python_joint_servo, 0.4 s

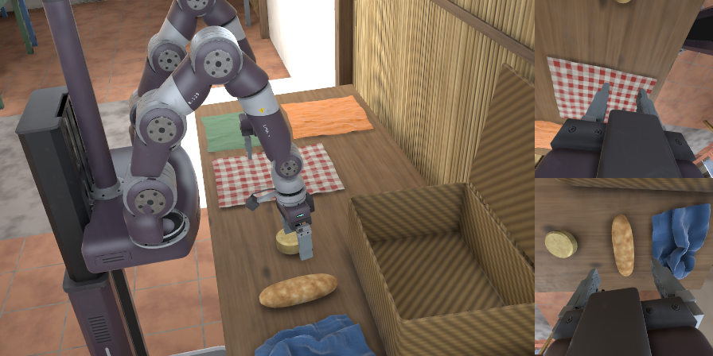R joints 0 18 17 127 1 14 -10, 363 -188 183, 7 0 -100, 15 -99 1, 92. L joints 3 27 -6 140 0 19 -93, 341 205 201, -1 0 -100, -100 0 1, 49. Torso joints 768. Base. Camera 177 -1174 1011, 11 83 -54, 98 -18 -8
right.servo_j([0.002, 0.318, 0.293, 2.213, 0.019, 0.250, -0.173])
right.gripper.move(0.092)
left.servo_j([0.057, 0.464, -0.097, 2.441, -0.006, 0.340, -1.617])
left.gripper.move(0.049)
torso.move(0.768)
base.move(0.000, 0.000, 0.000)

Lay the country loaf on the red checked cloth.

right.servo_j([0.005, 0.512, 0.380, 2.110, 0.035, 0.130, -0.134])
left.servo_j([0.057, 0.463, -0.097, 2.442, -0.006, 0.340, -1.617])
